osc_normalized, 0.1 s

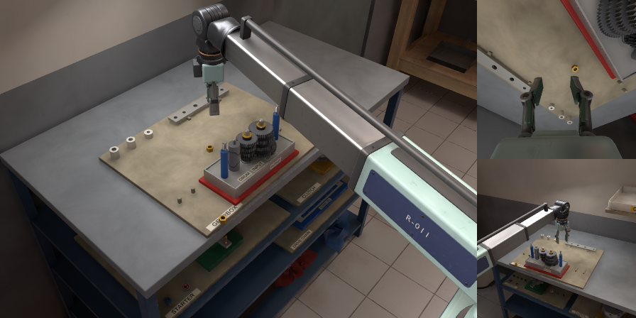R 857 -164 125, 0 1 -100, -78 63 0, 50. Base. Camera 125 540 826, 50 -55 -66, -73 -68 1

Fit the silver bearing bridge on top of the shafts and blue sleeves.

[0.119, -0.068, -0.059, -0.001, -0.001, 0.180, -0.05, 0.000, 0.000, 0.000]
